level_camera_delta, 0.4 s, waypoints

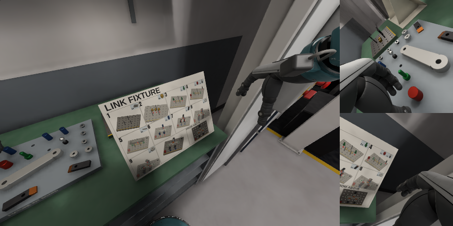R 217 196 237, 0 100 0, 3 0 100, 96, tips 15 -12 123, 21 106 124, 4 106 125. L -646 386 176, 0 100 1, -81 1 -58, 33, tips 15 -23 124, 21 -71 125, 4 -71 125. Base. Camera 474, 0 69 72, 100 0 0

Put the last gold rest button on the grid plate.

R500500500 L472525464499523501500t500500500i500500500m500499500 B500500500
